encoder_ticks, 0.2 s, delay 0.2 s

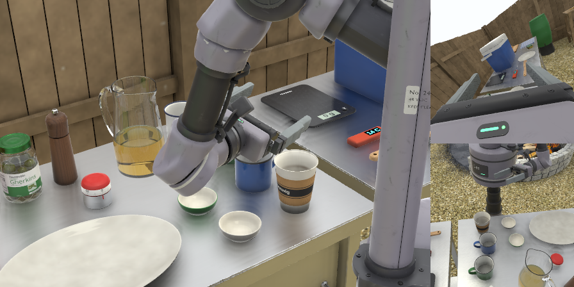R joints -79 54 107 -113 110 -37, 354 325 1196, 92 -39 -7, -40 -87 -29, 110. Torso joints 327. Camera -698 208 1708, 86 18 -48, 19 -98 -3
1151,2659,3269,767,3295,1631,110,327

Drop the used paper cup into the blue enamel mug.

1160,2647,3279,773,3258,1635,110,327
